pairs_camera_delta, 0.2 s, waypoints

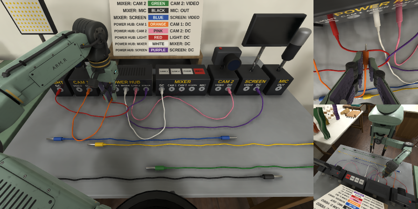R -179 -33 608, 2 67 74, 98 13 -14, 11. Base. Head 0 46. Camera 1322, 0 -70 -72

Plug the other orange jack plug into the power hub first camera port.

position x=-5 y=-13 z=+32 rotation rx=+0.4 ry=-5.7 rz=-5.4 grip=-11 | base forward=+0 left=+0 turn_left=+0.0 | head pan=-0.1 tilt=-0.1
